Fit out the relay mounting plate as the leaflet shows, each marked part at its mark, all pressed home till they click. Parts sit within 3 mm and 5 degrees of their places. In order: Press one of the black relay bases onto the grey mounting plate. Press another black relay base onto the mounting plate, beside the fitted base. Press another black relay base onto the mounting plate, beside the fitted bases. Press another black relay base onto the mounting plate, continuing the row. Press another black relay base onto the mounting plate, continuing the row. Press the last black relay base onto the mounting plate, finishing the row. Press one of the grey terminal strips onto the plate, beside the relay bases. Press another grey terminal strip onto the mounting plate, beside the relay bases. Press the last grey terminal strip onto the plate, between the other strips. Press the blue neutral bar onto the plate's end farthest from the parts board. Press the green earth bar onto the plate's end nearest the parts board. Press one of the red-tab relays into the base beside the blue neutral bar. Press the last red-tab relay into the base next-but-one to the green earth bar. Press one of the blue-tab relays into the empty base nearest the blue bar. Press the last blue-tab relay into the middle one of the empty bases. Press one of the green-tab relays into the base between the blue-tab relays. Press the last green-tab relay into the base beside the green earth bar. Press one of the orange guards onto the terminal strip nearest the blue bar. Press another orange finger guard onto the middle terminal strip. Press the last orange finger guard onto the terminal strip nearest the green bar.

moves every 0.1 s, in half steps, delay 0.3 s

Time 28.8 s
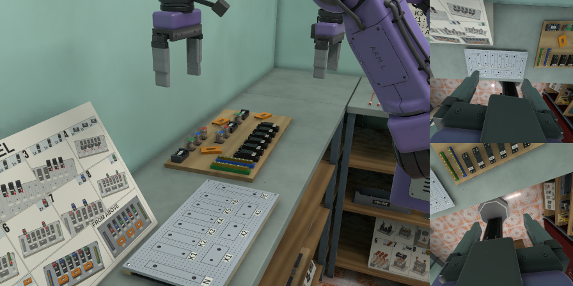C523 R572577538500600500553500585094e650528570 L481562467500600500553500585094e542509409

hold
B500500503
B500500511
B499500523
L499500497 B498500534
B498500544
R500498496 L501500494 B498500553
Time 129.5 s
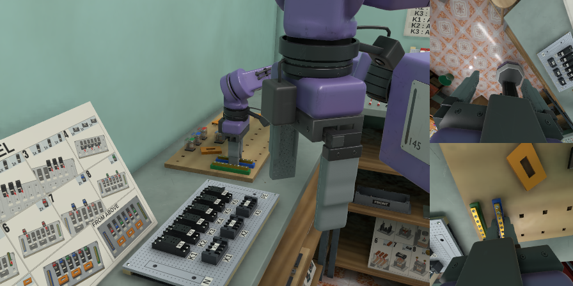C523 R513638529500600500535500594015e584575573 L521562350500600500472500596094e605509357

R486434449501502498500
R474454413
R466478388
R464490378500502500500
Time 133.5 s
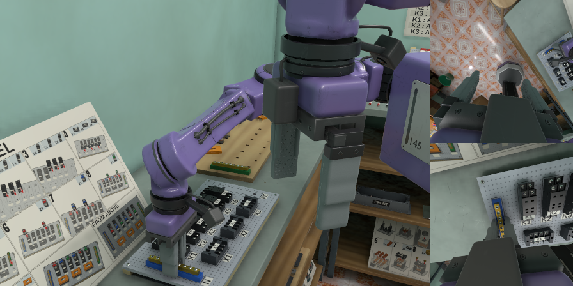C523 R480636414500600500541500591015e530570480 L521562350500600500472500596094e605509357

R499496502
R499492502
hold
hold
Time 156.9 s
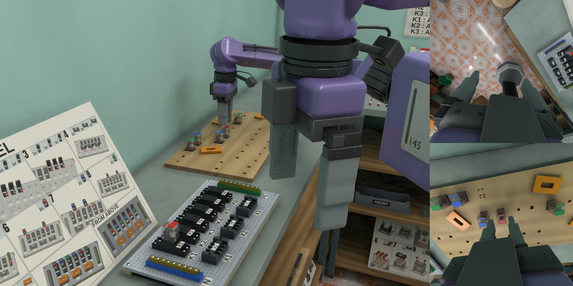C523 R508626579500600500535500594031e591581574 L521562350500600500472500596094e605509357

R500540500
R500524500
hold
hold
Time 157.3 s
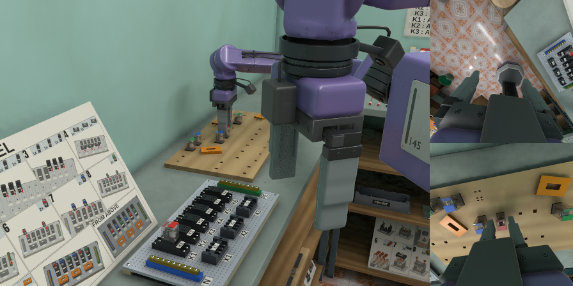C523 R507633580500600500535500594031e591581574 L521562350500600500472500596094e605509357

hold
R500500500499500502469
hold
hold
hold
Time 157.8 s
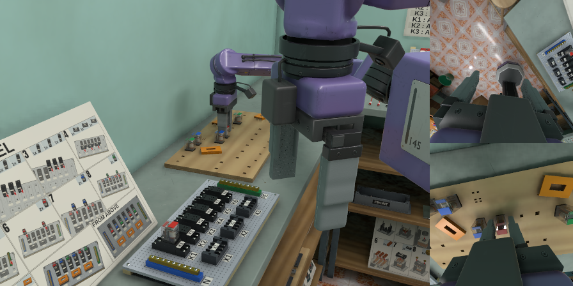C523 R507635580500600500535500594031e591581574 L521562350500600500472500596094e605509357

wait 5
R500502500
hold
hold
hold
R500488500
R500470500
R500440500
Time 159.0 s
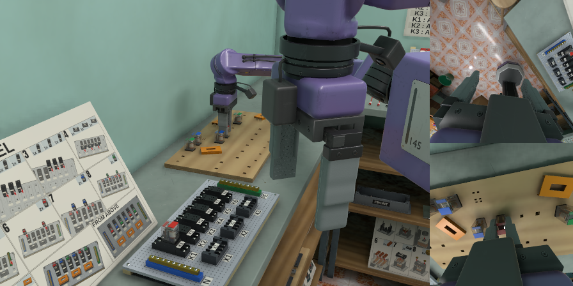C523 R507635580499600500535500594020e591582574 L521562350500600500472500596094e605509357

R499420493
R495418463
R491432428501502498500
R488460396
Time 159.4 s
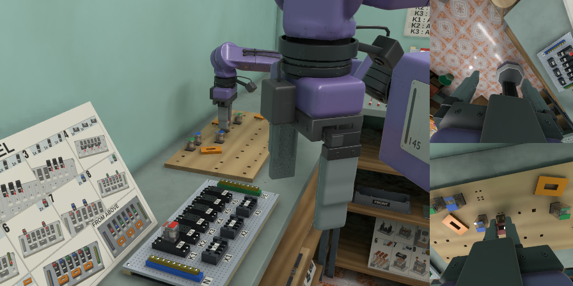C523 R507628580499600500535500594020e591581574 L521562350500600500472500596094e605509357

R488482378
R487496371498502499500
R488500369
R488502369498502499500
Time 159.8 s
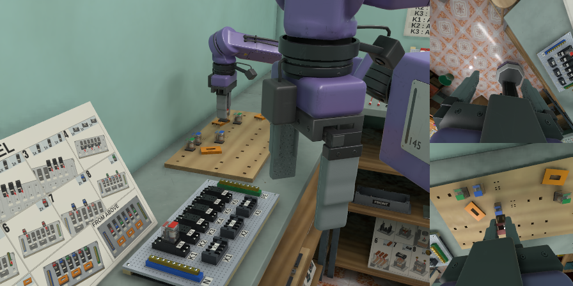C523 R506617566500600501536499593020e589578574 L521562350500600500472500596094e605509357

R488502369498502499500
R486502368
R486502368
R486500368499502502500
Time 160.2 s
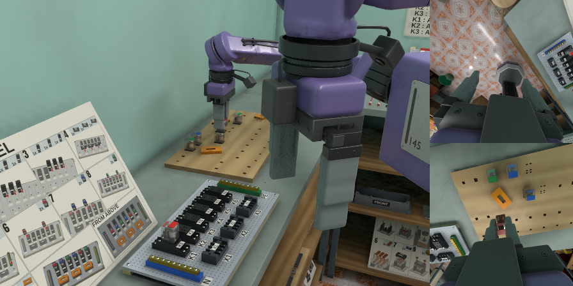C523 R503617543500600501537500593020e582574573 L521562350500600500472500596094e605509357

R488500369
R488502369500504500500
R488502369
R486502368
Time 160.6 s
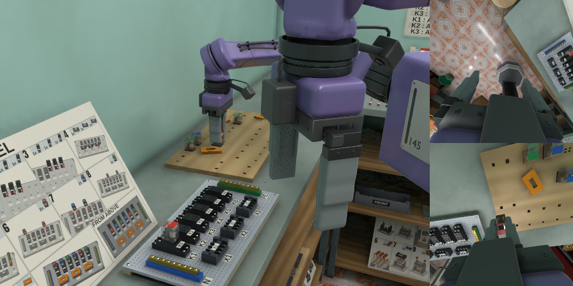C523 R501617519500600501538499592020e570568569 L521562350500600500472500596094e605509357

R486502368497502501500
R485502370
R488504373497502501500e432476423
R489512394e443486428
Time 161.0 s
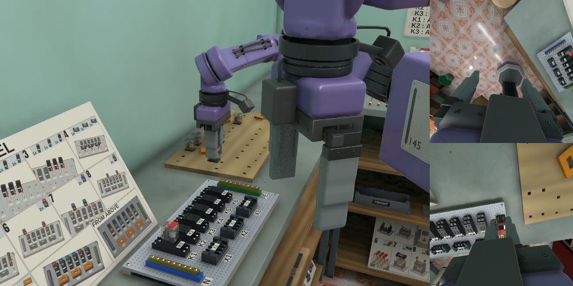C523 R498618495501600501539499592020e555561559 L521562350500600500472500596094e605509357

R492522417e458498443
R495530454e476504467
R498530479e489508486
R500522496e496510498
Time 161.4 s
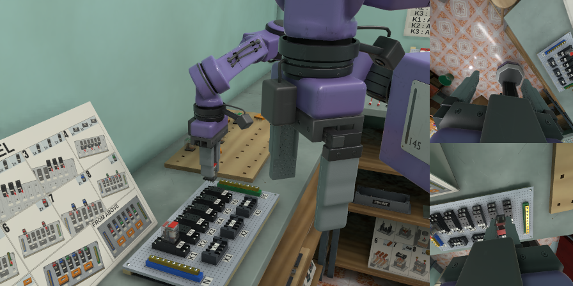C523 R496619474501600501540499591020e542556545 L521562350500600500472500596094e605509357

hold
hold
hold
R500504500
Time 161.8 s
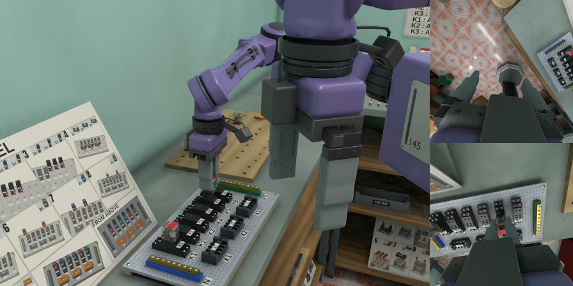C523 R496624470500600500540500591020e539557541 L521562350500600500472500596094e605509357

R498508499
R498512499
R500514500
R500518500
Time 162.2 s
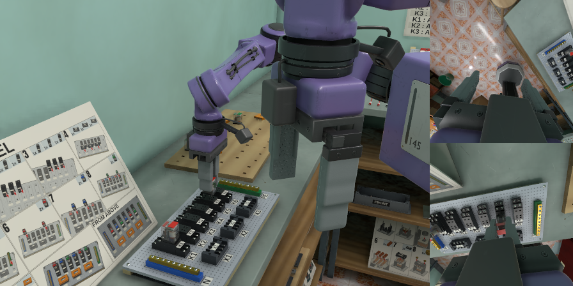C523 R496624470500600500540500591020e539557541 L521562350500600500472500596094e605509357

R500522500
R499528502
R499534502
R499534502
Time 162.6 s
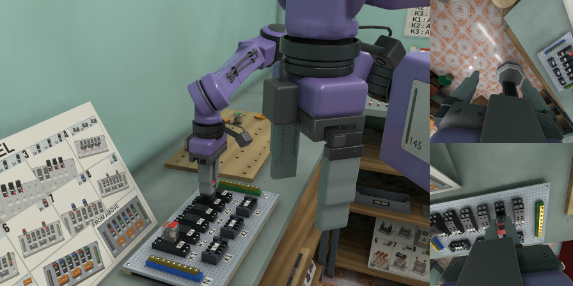C523 R496626470500600500540500592020e539558541 L521562350500600500472500596094e605509357

R499528502
R500512500
R500500500
R500498500 L496500500
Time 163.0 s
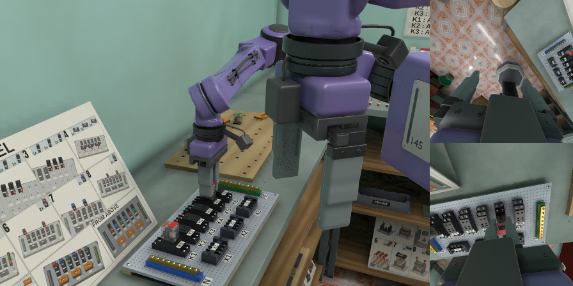C523 R496627470499600500540500592020e538558540 L522562350500600500472500596094e605509357

hold
hold
hold
hold
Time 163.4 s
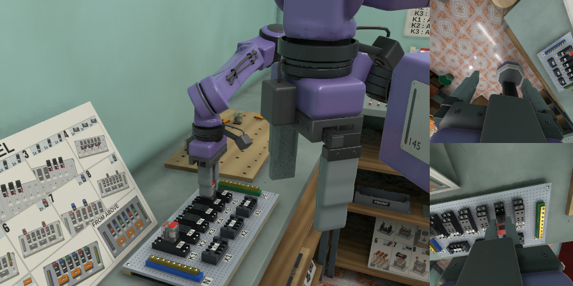C523 R496627470500600500540500592020e539558540 L521562350500600500472500596094e605509357

R500498500500502500511
hold
hold
hold
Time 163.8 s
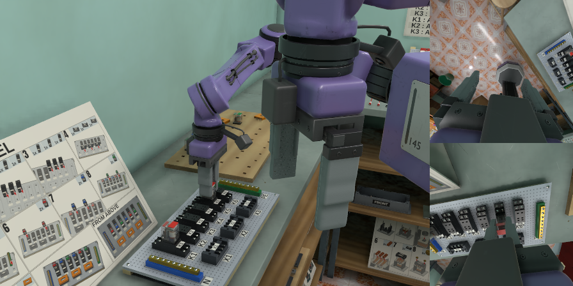C523 R496627470500600500540500591023e539558540 L521562350500600500472500596094e605509357

R500498500
R500478500
R500456504e507490508
R500434520e516484518
R496430542e525486531
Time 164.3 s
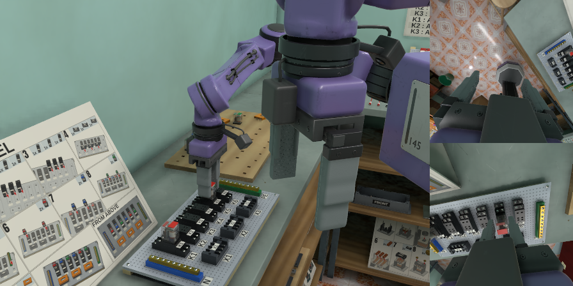C523 R496627470500600500541500591031e539558540 L521562350500600500472500596094e605509357

R492448575500498500500e536498547
R488476602
R487498619
R487506624501498498500 L499500502
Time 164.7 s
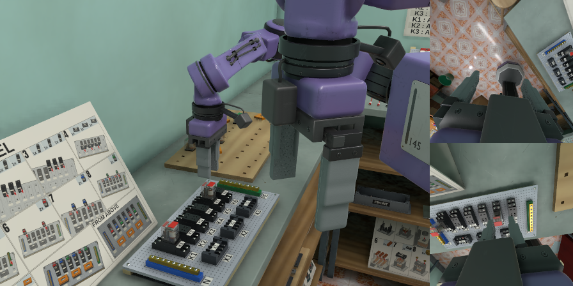C523 R495615474500600500541500591031e541555543 L521562350500600500472500596094e605509357

R489508625503496499500
R489508625
R487510624502498501500
R487510624500498500500
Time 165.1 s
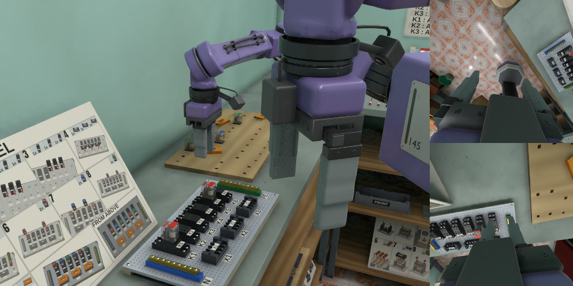C523 R493614496500600499540501592031e550558555 L521562350500600500472500596094e605509357

R487510624
R487510624
R487508624502498501500
R488508622502496501500
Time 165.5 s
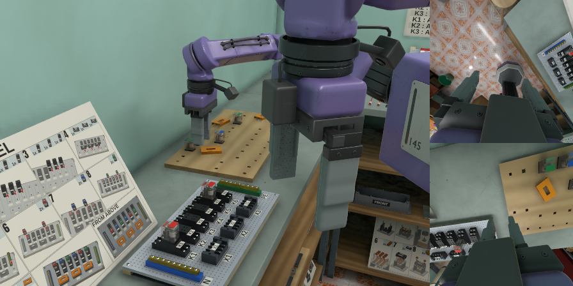C523 R490616518500600499538501592031e560563563 L521562350500600500472500596094e605509357

R488508622
R488512622503496499500
R487522615
R488532602
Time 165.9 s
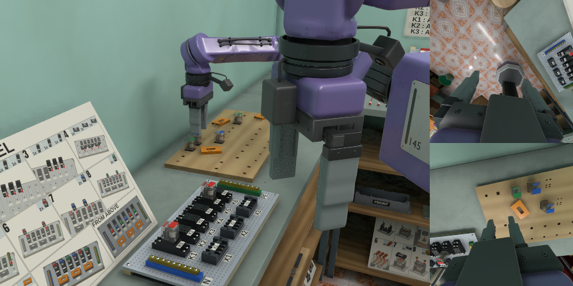C523 R488617541500600499536501593031e567567567 L521562350500600500472500596094e605509357

R493540574
R495540544
R498528519
hold
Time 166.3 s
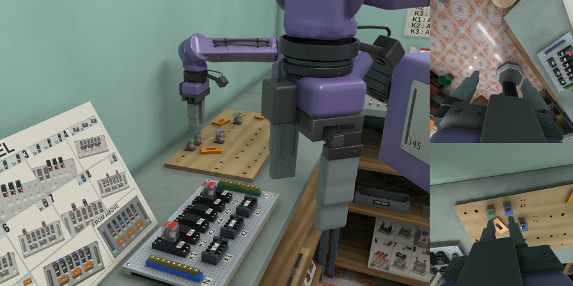C523 R486622561500600500535500594031e569568568 L521562350500600500472500596094e605509357

hold
R501500498
hold
R500504500
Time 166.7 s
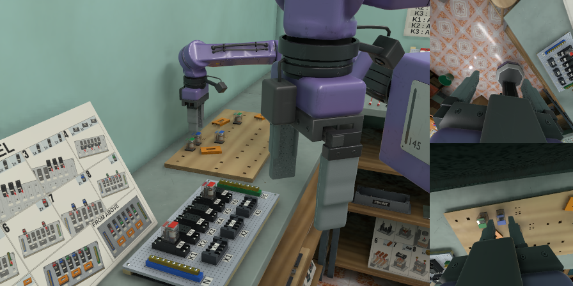C523 R485626565500600500535500594031e569569568 L521562350500600500472500596094e605509357

R500520500
R501538498
R501546498
R499540497
R500526500
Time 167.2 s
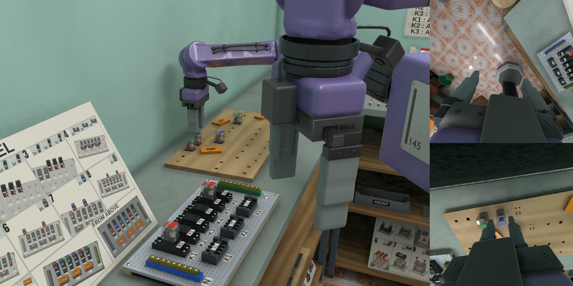C523 R485628565500600500535500594031e569569568 L521562350500600500472500596094e605509357

hold
hold
hold
R500498500499500502469
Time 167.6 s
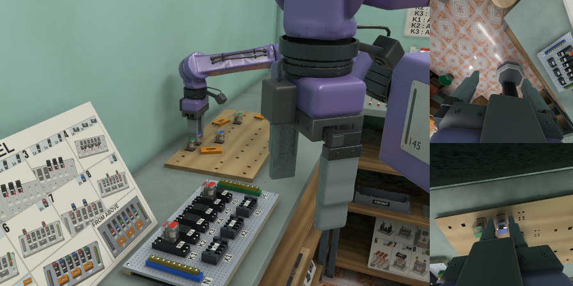C523 R485635565500600500535500594031e568569568 L521562350500600500472500596094e605509357

hold
hold
hold
hold
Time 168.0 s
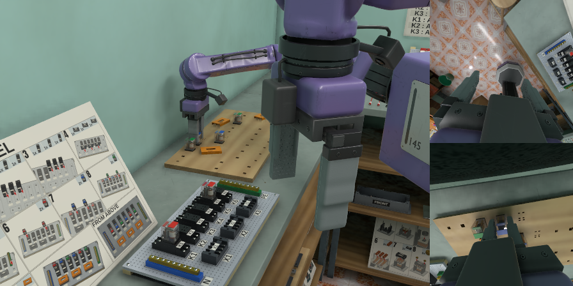C523 R485635565500600500535500594021e569570568 L521562350500600500472500596094e605509357

hold
R500486500
R500470500
R501444498
R501424494
R499412473
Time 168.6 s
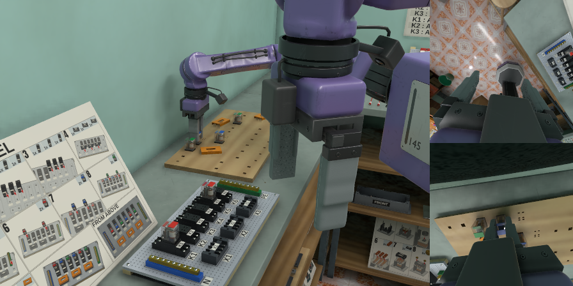C523 R485634565499600500535500594020e569570568 L521562350500600500472500596094e605509357

R498412446
R498436413
R496464388499502497500
R498486376e467486485
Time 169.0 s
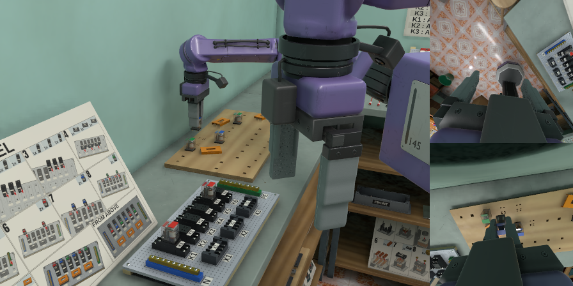C523 R485620562499600500535501594020e570569569 L521562350500600500472500596094e605509357

R497494373e464490482
R497498373500502500500
R497498373
R497498373
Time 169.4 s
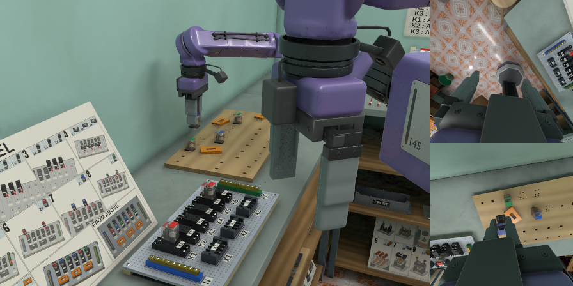C523 R485614543500600500536500593020e566566567 L521562350500600500472500596094e605509357

R497498373498502499500
R497498373
R497496373
R497496373499502502500
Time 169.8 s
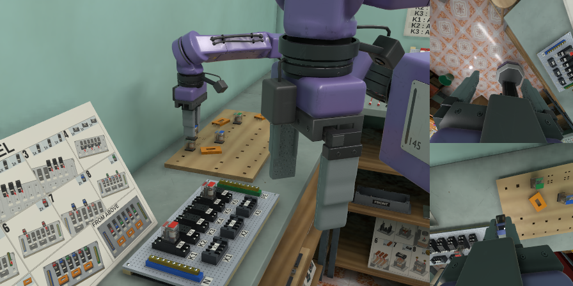C523 R484613519500600501537499593020e558563562 L521562350500600500472500596094e605509357

R496496375e447478438
R496496375e446484431
R497498373498502499500e448486426
R497498373e452482418
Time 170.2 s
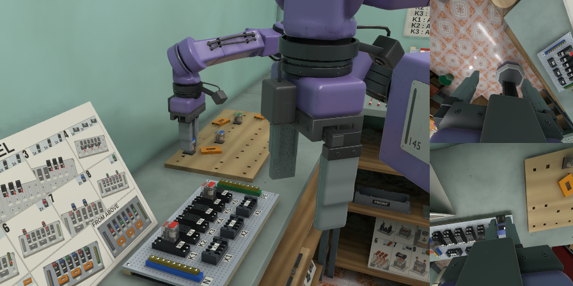C523 R483613496500600501538499592020e548557552 L521562350500600500472500596094e605509357

R497498373e456482414
R496496375499502502500e460486409
R496496375e465490405
R496500379499502502500e470494403
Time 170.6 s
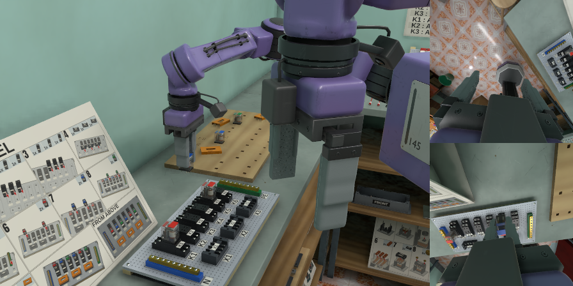C523 R483613473501600501539499592020e538554538 L521562350500600500472500596094e605509357

R497504386e475500405
R498510409
R496516437
R497514468
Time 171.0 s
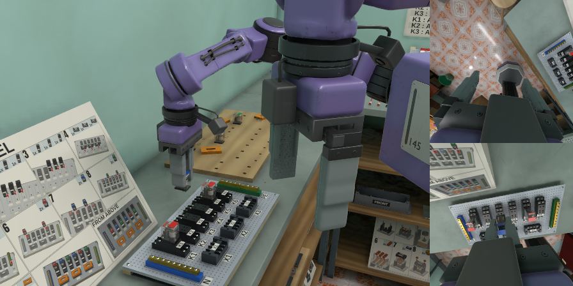C523 R482613451501600501540499591020e531552521 L521562350500600500472500596094e605509357

hold
hold
hold
hold
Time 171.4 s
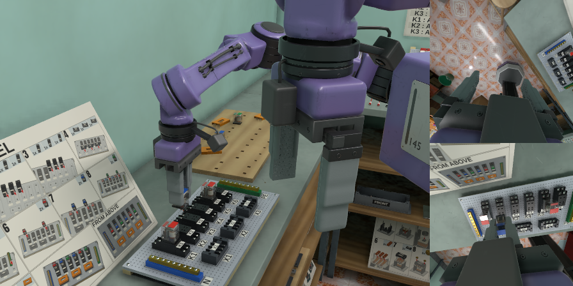C523 R482615440500600500541500591020e529553509 L521562350500600500472500596094e605509357

R500512500
R500526500
R502540501
R502544501
